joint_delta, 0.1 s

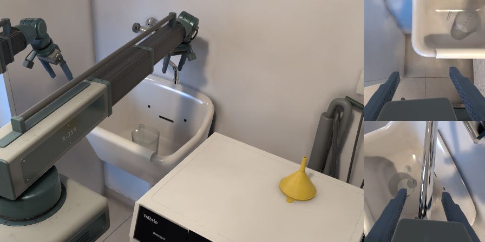R joints -11 218 219 20 -74 -52, 921 82 1026, 20 37 -91, 87 -50 -1, 56. L joints 21 32 53 7 -66 -17, 606 350 1026, 42 4 -91, 9 -100 0, 80. Torso joints 754. Camera -307 -746 1718, 72 45 -53, 55 -83 4

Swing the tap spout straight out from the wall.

R498501501500502502494
